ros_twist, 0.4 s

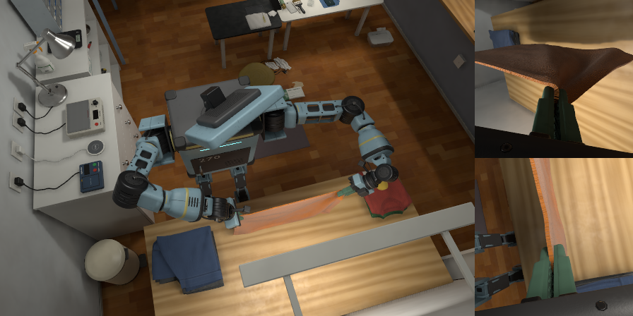R 356 20 1110, -1 41 -91, 100 1 0, 3. L 360 466 1106, 0 -70 -71, 30 68 -67, 3. Base. Camera 704 -69 2414, -43 10 -90, 23 97 -1

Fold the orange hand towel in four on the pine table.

right_twist: {linear: {x: -0.021, y: -0.005, z: -0.048}, angular: {x: -0.02, y: 0.01, z: -0.01}}
right_gripper: {position: 0.000}
left_twist: {linear: {x: -0.021, y: 0.005, z: -0.046}, angular: {x: 0.01, y: 0.04, z: 0.05}}
left_gripper: {position: 0.000}
cmd_vel: {linear: {x: 0.000, y: 0.000}, angular: {z: 0.000}}
